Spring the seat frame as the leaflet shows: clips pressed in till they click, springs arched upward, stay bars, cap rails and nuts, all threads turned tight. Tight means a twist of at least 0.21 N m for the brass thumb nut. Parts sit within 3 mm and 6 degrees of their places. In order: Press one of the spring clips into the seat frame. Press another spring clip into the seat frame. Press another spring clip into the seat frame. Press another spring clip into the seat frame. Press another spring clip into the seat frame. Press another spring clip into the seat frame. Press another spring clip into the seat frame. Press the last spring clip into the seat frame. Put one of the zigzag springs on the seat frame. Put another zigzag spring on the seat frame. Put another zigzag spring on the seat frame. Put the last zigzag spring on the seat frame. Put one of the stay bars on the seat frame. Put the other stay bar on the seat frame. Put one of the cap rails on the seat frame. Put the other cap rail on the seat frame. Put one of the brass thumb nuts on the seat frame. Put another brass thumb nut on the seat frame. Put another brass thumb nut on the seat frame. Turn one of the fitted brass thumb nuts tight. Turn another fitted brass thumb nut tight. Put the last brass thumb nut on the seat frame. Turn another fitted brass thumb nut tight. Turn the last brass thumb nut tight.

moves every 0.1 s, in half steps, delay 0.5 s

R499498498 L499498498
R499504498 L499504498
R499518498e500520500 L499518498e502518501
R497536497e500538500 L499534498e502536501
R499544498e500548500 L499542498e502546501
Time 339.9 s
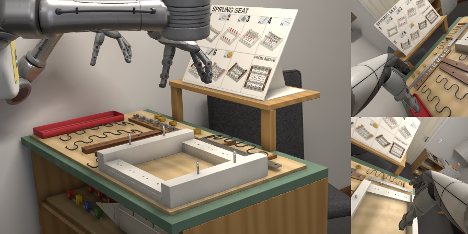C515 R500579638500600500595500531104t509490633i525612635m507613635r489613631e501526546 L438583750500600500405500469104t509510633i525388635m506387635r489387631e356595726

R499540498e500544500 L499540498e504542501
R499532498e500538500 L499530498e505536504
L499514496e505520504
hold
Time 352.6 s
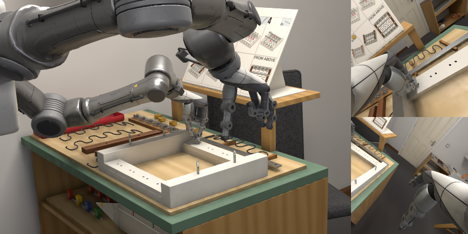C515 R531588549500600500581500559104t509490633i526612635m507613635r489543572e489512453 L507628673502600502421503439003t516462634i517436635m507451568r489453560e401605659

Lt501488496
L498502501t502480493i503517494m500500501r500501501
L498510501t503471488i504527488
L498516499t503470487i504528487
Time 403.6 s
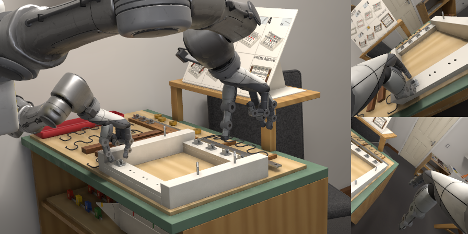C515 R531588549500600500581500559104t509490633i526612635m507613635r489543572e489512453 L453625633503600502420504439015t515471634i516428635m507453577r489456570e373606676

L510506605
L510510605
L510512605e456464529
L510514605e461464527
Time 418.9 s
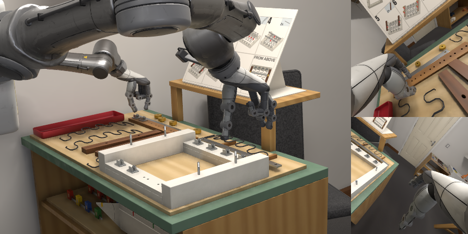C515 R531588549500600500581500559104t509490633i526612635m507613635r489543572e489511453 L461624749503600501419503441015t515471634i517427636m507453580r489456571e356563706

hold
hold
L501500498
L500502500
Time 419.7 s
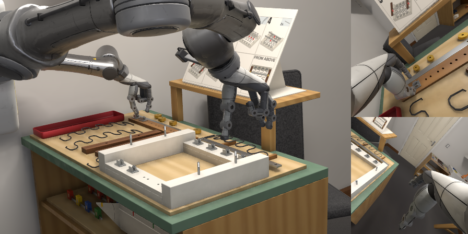C515 R531588549500600500581500559104t509490633i526612635m507613635r489543572e489511453 L461631762502600502419503442015t515471634i517427636m507453580r489456571e362565705

L499516498
hold
hold
Li500503500
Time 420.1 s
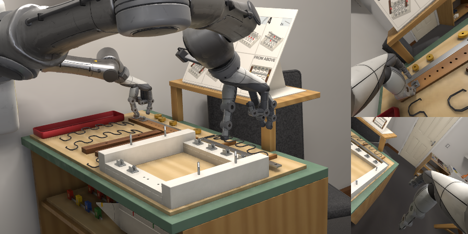C515 R531588549500600500581500559104t509490633i526612635m507613635r489543572e489511453 L461634762503600502419504442015t515471634i517427636m507453580r489456571e363567704

Lt501497501i500506500
L499498498498500499500i500506500
Lt500496501i500506500
Lt501495500i500502500
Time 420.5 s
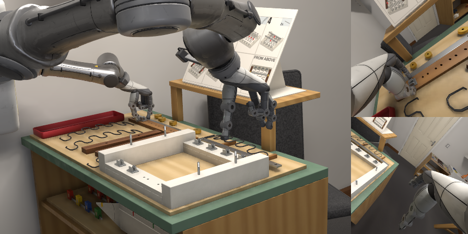C515 R531588549500600500581500559104t509490633i526612635m507613635r489543572e489511453 L461637762503600502419504442015t515471634i517427636m507453580r489456571e363569703

L498498499t500497499i500501499
Lt501495498i501507498
Lt501492497i502510497m500500498r500500498
Lt500492498i501509498m500500496r500500497
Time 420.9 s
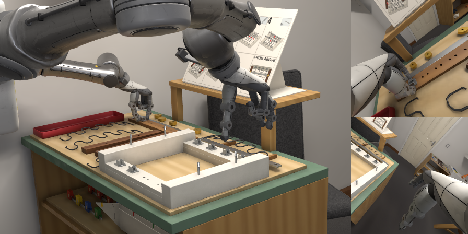C515 R531588549500600500581500559104t509490633i526612635m507613635r489543572e489511453 L461637762503600502419504441010t515469634i517432636m507453580r489456571e363568704

Lt500494499r500500497
Lt500493499i501507498m500500497r500500497
Lt500491498i501508498m500500497r500500497
Lt501490497i502510497m500500497r500500497
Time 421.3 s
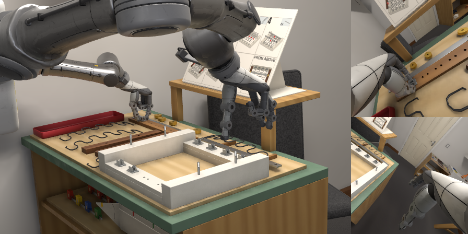C515 R531588549500600500581500559104t509490633i526612635m507613635r489543572e489511453 L461637762503600501419504441005t516465634i517437635m507453579r489456571e363568704

Lt501489497m500500497r500499497
Lt501489497i502511496m500500497r500499497
L499496498t501489497m500500497r500499497
L499478496t501489497m500500497r500499497
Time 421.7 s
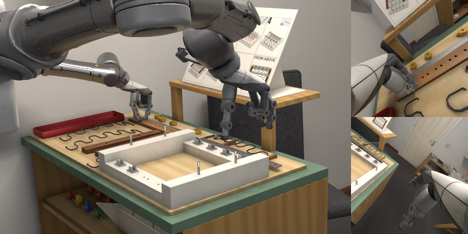C515 R531588549500600500581500559104t509490633i526612635m507613635r489543572e489511453 L461637762503600502419504442004t516465634i517438635m507452575r489456567e363568704

L499458487t501489497m500500497e489478509
L501452452t501489497m500499497r500499498e473480509
L501460415e463494504
L504470395e467504499
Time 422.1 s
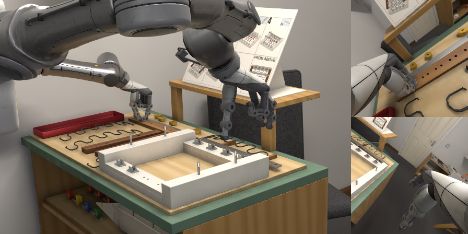C515 R531588549500600500581500559104t509490633i526612635m507613635r489543572e489511453 L461636762503600501419504441003t516464634i518438635m507452571r489455563e363568704

L506480390e478510498
L507488386e487514496
L507490388e493518494
L505490385e500522492
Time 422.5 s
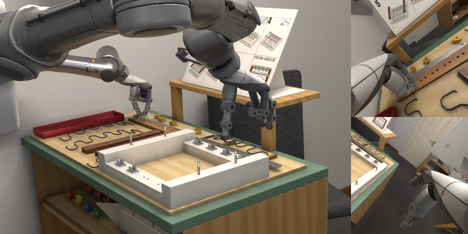C515 R531588549500600500581500559104t509490633i526612635m507613635r489543572e489511453 L462628752503600502419504441004t516464634i518438635m507451568r489454560e357565705

L507488386500498500500e508522492
L507490386
L507490386498500501500
L505492385
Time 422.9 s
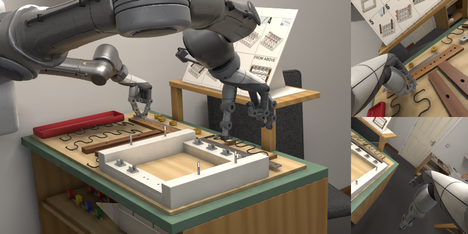C515 R531588549500600500581500559104t509490633i526612635m507613635r489543572e489512453 L463625729503600502419504441004t516464634i518438635m507451567r489454560e352568704

L507492388
L507492388e542528485
L507490388e549528482
L505490387e554530478
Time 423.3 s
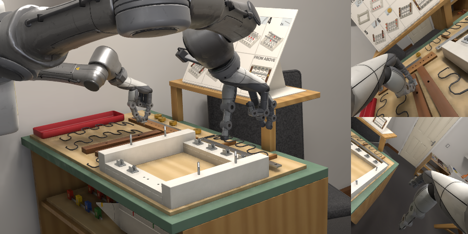C515 R531588549500600500581500559104t509490633i526612635m507613635r489543572e489512453 L465623706504600503420505441004t516464634i518438635m507451567r489454560e354573702

L507490388e559532473
L507490388e566534466
L505490387e569534461
L504490389e572532458
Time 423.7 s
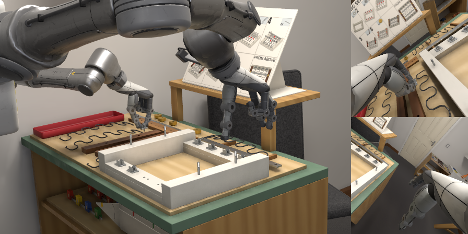C515 R531588549500600500581500559104t509490633i526612635m507613635r489543572e489512453 L467621682503600502420504441004t516464634i518438635m507451567r489454560e361579699

L506490391e576532451
L506490390e578530445
L504492389500498500500e580528437
L504494389e577526432
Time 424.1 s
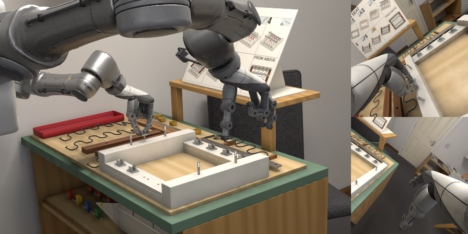C515 R531588549500600500581500559104t509490633i526612635m507613635r489543572e489512453 L468619658503600502420504441004t516464634i518438635m507451567r489454560e374587692

L504500389e573526425
L506508390e565526423
L504520397e555526424
L503532424e530522444
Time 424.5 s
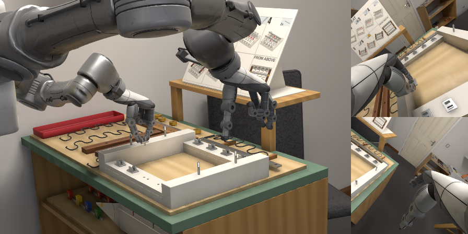C515 R531588549500600500581500559104t509490633i526612635m507613635r489543572e489512453 L470618635503600502420504440004t516464634i518438635m507451567r489454560e390593681

L500538454e510518465
L497526481
hold
hold
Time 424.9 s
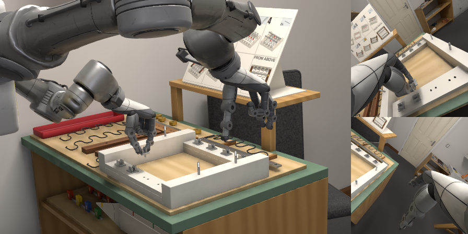C515 R531588549500600500581500559104t509490633i526612635m507613635r489543572e489512453 L472620612503600502420504440004t516464634i518438635m507451567r489454560e404599665

L498498501
hold
hold
hold
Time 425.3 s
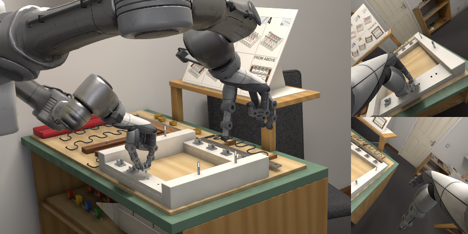C515 R531588549500600500581500559104t509490633i526612635m507613635r489543572e489512453 L472625605503600502420504440004t516464634i518438635m507451567r489454560e405601661

hold
L498500501
hold
L496498501
hold
L498504499
L502514501
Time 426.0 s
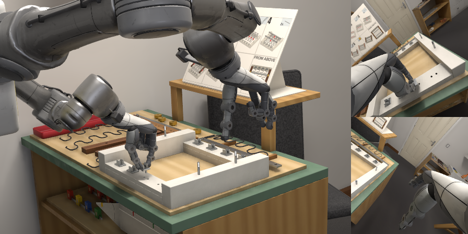C515 R531588549500600500581500559104t509490633i526612635m507613635r489543572e489512453 L472625606503600502420504440004t516464634i518438635m507451567r489454560e405602661

L502522499
L500524500
L498518499
L496508501
hold
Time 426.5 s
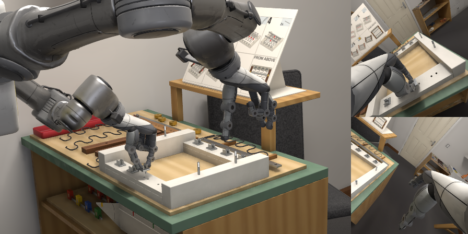C515 R531588549500600500581500559104t509490633i526612635m507613635r489543572e489512453 L472627606503600502420504440004t516464634i518438635m507451567r489454560e404602661

hold
hold
L498506499t503482494i503518493m500500501r500500501
L498516501t504472489i505528487
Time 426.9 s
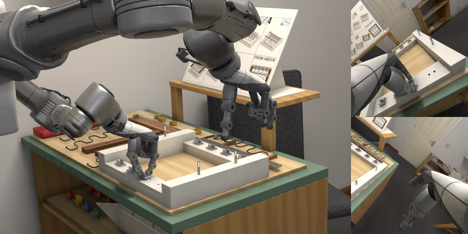C515 R531588549500600500581500559104t509490633i526612635m507613635r489543572e489512453 L472631605503600502420504440004t516464634i518438635m507451567r489454560e403603661

L496520501t504471488i505529486
L496526501t504471488e496502501
L498530501t503472488e496502501
L498534501t503472488m500500499e494506498
Lt503472488i505529486r500500499
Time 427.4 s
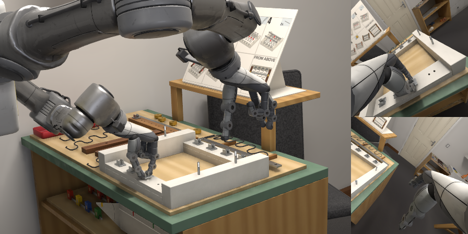C515 R531588549500600500581500559104t509490633i526612635m507613635r489543572e489512453 L473631605503600502420504440003t516464634i518438635m507451568r489454560e402603661

L496530501t503472488
L496522501t503472488
L496510501t503472488
L496500501t503472488
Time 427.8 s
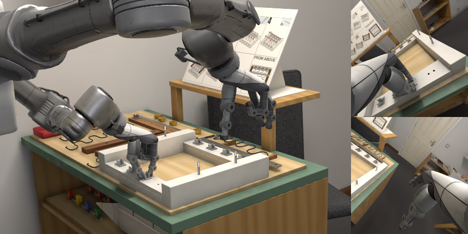C515 R530588548500600500581500559104t509490633i526612635m507613635r489543572e489512453 L473632605505600502420505440002t516463633i518438635m507451568r489454561e402603661

L496494501t503472488
L496492501t503471488
Lt503471488
Lt503471488
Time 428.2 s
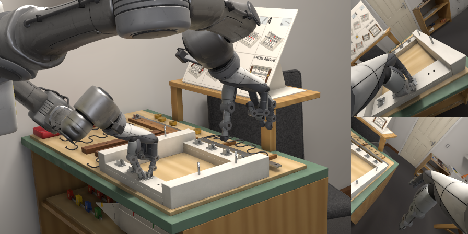C515 R531588549500600500581500559104t509490633i526612635m507613635r489543572e489512453 L473632605504600502420505440002t516463633i518438635m507451567r489454560e402603661

Lt503472488
Lt503472488
L496496501t503472488
L496498501t502478492i504523490
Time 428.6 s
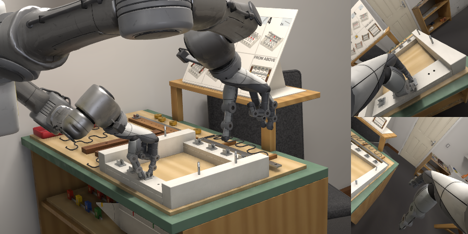C515 R531588549500600500581500559104t509490633i526612635m507613635r489543572e489512453 L473632606503600502420504440002t516463633i518438635m507451567r489454560e402603661

Lt501493498i501508498
Lt500501500i501500500
Li501499500
Lt500501500
Li500500499
Lt499503500i499498500
Lt499507500i499493500m500501503r500501503
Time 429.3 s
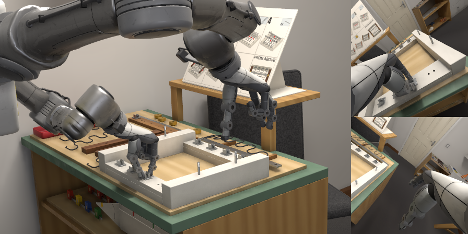C515 R531588549500600500581500559104t509490633i526612635m507613635r489543572e489512453 L472631605503600502420504440004t516464634i517437636m507451567r489454560e402603661

L498498499i498492500m500501505r500502506
Lt499504500i499495500m499501509r500503507
Lm499500505r500502507
Lm499499504r500500505
L498494501m500500502r500500504
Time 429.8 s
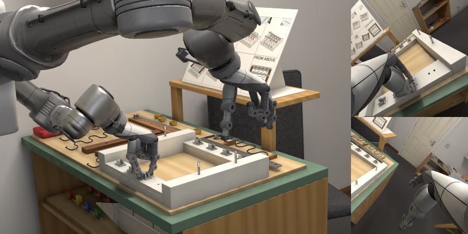C515 R531588549500600500581500559104t509490633i526612635m507613635r489543572e489512453 L472631606503600502420504440009t516467634i517433636m507451568r489454560e402603661

L498474501m500500502
L496450505m500500502r500500501e519482505
L494430527m500500502e516470523
L493424556m500500502e510446555
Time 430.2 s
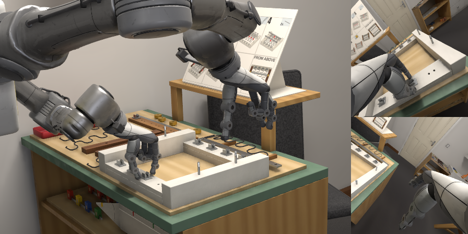C515 R531588549500600500581500559104t509490633i526612635m507613635r489543572e489512453 L472631606503600502420504440015t515471634i516427636m507452575r489457569e402603661

L489440584m500500502e486442579
L486462602m500500502e460452584
L485480612
L485490614
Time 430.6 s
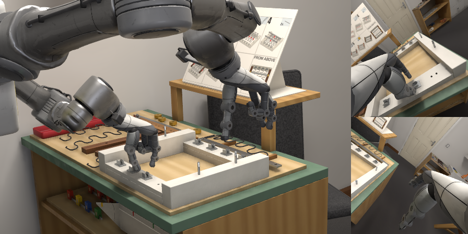C515 R531588548500600500581500559104t509490633i526612635m507613635r489543572e489512453 L472622608503600502420504440015t515471634i516427636m507453578r489457571e405600663

L485502612
L485506612e418468562
L485508612e418462556
L485508614500500500500
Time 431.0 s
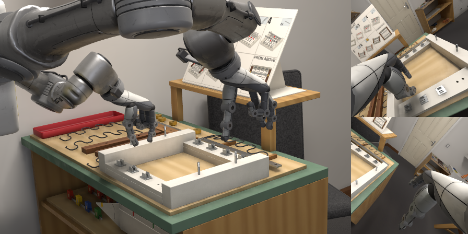C515 R531588549500600500581500559104t509490633i526612635m507613635r489543572e489512453 L470613628503600502420504440015t515471634i516427636m507453580r489457571e397590680

L485508612
L485508612
L485508612
L485508612e439462526
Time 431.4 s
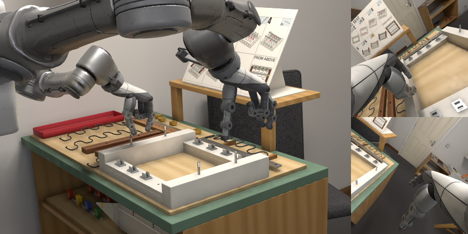C515 R531588549500600500581500559104t509490633i526612635m507613635r489543572e489512453 L467614652503600502420503440015t515471634i516428636m507453580r489457571e380584693

L485508612
L485506612501502498500
L485508612
L485508612
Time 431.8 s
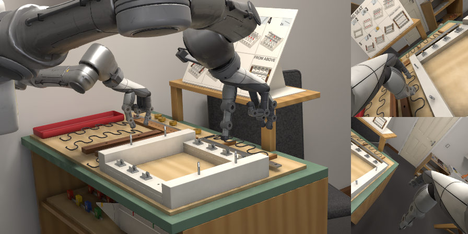C515 R531588549500600500581500559104t509490633i526612635m507613635r489543572e489511453 L465617675502600502420503440015t515471634i516428636m507453580r489457571e364577700

L485508612
L485508612e483472510
L486508610
L486508610
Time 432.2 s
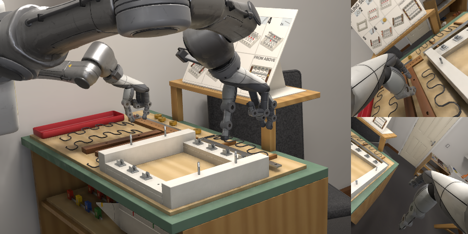C515 R531588549500600500581500559104t509490633i526612635m507613635r489543572e489512453 L462619699503600501419503441015t515471634i516428636m507453580r489457571e353569704

L486506610
L485508612
L486510610
L486514610
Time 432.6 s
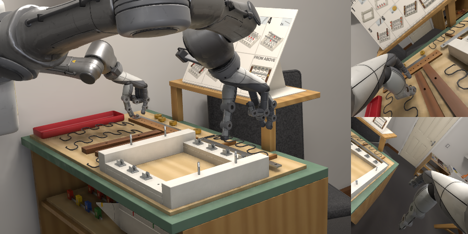C515 R531588549500600500581500559104t509490633i526612635m507613635r489543572e489512453 L459621723503600501419503441015t515471634i516428636m507453580r489457571e348564706

L488518609502500501500
L488524603
L490530578
L494532550
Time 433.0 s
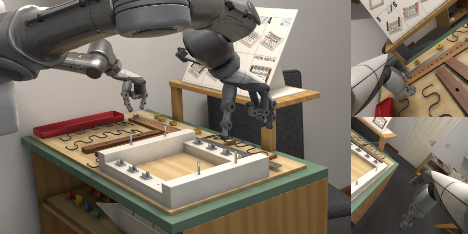C515 R531588549500600500581500559104t509490633i526612635m507613635r489543572e489512453 L457623747503600501419503441015t515471634i516428636m507453580r489457571e350561707

L496522522e528506495
hold
L498498499
hold
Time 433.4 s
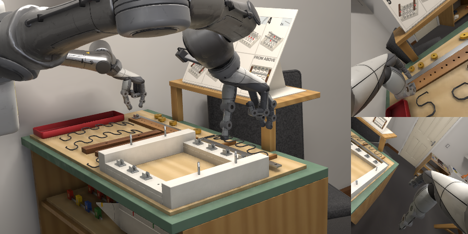C515 R531588549500600500581500559104t509490633i526612635m507613635r489543572e489512453 L454628768503600501419503441015t515471634i516428636m507453580r489457571e358561707

hold
hold
hold
L499498496
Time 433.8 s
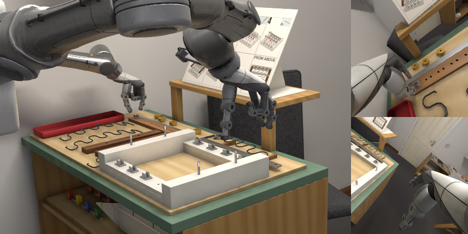C515 R531588549500600500581500559104t509490633i526612635m507613635r489543572e489512453 L454631771503600502419503441015t515471634i516428636m507453580r489457571e361561706

L499498496
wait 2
L499508498
L499518498
L499526498501502498500
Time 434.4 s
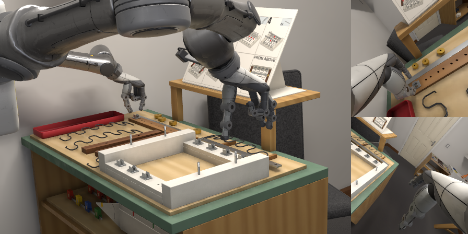C515 R531588549500600500581500559104t509490633i526612635m507613635r489543572e489512453 L454631771503600502419503441015t515471634i516428636m507453580r489457571e361562706

L499522498
L497514497
hold
hold
Li500502500
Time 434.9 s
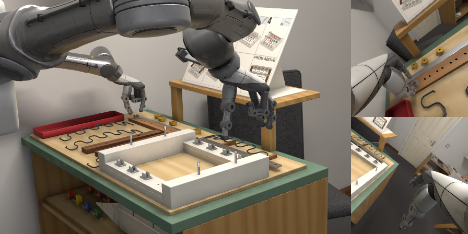C515 R531588549500600500581500559104t509490633i526612635m507613635r489543572e489512453 L454634771503600502419503441015t515471634i516428636m507453580r489457571e362564705

Lt500496501i500506500
hold
Lt500496500i500506500
Lt501494500i501506500
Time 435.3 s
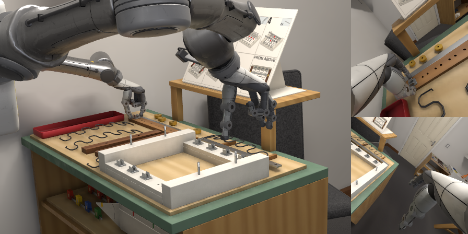C515 R531588549500600500581500559104t509490633i526612635m507613635r489543572e489512453 L454637771503600502419504442015t515471634i516428636m507453580r489457571e362565705

Lt501494500i501506500
Li500502500
Lt500497499i500504499
Lt500494498i501509497m500500499r500500499
Lt501493498i502510497m500500496r500500497
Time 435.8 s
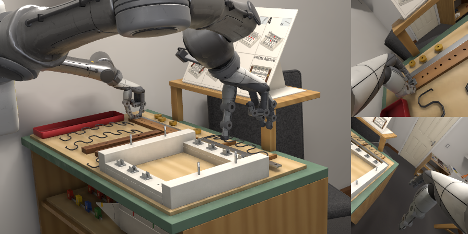C515 R531588549500600500581500559104t509490633i526612635m507613635r489543572e489512453 L454637771503600502419504442008t516467634i517434636m507453580r489457571e362565705

Lt501491497i502511496
Lt501490497i502512496m500500497r500500497
Lt501489497i502513496m500500497r500500497
Lt501488497i502513496m500500497r500500497
Lt501488497m500500497r500500497
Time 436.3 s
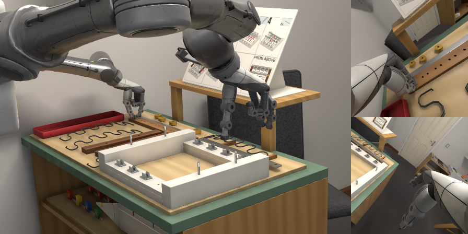C515 R531588549500600500581500559104t509490633i526612635m507613635r489543572e489512453 L454636771503600502419504442004t516464635i517437636m507453580r489457571e362565705

L499496498t501488496m500500497r500499497
L500480494t501488496m500500497r500499497
L501464482t501488496m500500497r500499497
L504462449t501489497m500500497r500499498
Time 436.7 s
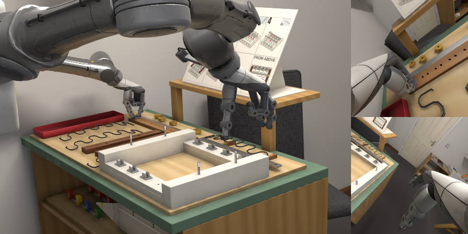C515 R531588549500600500581500559104t509490633i526612635m507613635r489543572e489512453 L454636771503600502419504442003t516464634i517437636m507452575r489457567e362565705

L509472415t501488497m500500497r500499498
L514480398500500500500t501488496m500499497r500499499
L515484394t501488496r500499499
L516486390t501488496
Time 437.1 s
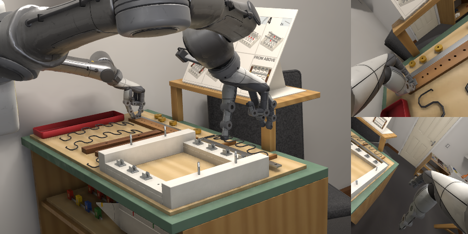C515 R531588549500600500581500559104t509490633i526612635m507613635r489543572e489512453 L455634770503600502419504442002t516463634i517437636m507452572r489456563e360563706

L516486392t501488497e490508497
L516486392t501488497
L516486392t501488497
L516486392t501488496
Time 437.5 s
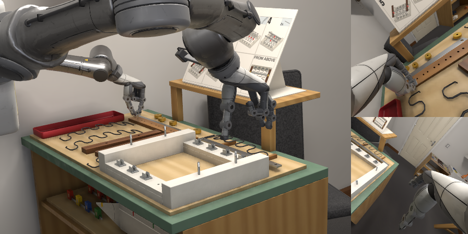C515 R531588549500600500581500559104t509490633i526612635m507613635r489543572e489512453 L457629753503600503419504442003t516464634i517438636m507452568r489454561e352564706

L516488392498498501500t501488496
L516488390t501488496
L516486392t501488497e531520492
L516486392t501488497e536520491
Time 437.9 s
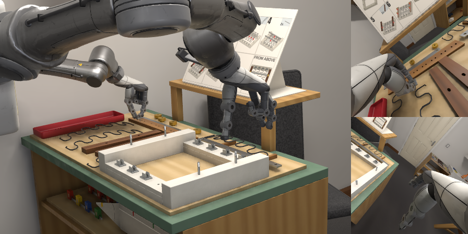C515 R531588549500600500581500559104t509490633i526612635m507613635r489543572e489512453 L460626731503600503419504442003t516464635i517438636m507451567r489454560e350567705

L515486394t501488497e541524489
L513488394t501488496e548528484
L513486394t501488496e553528482
L515486394t501488496e558528479
